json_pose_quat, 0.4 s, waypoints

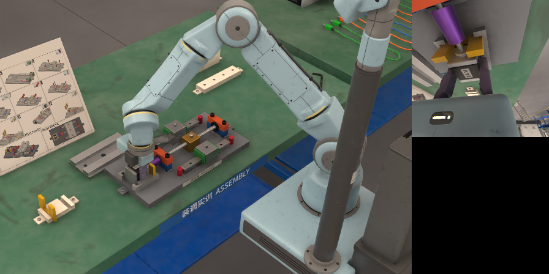R 429 336 51, 1 0 -100, -100 1 -1, 41. Base. Camera -554 1141 1217, 53 -56 -63, -70 -71 4
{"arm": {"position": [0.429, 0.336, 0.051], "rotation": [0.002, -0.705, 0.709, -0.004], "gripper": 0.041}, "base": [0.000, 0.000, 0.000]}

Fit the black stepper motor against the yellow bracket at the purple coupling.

{"arm": {"position": [0.429, 0.328, 0.051], "rotation": [0.002, -0.704, 0.710, -0.003], "gripper": 0.031}}
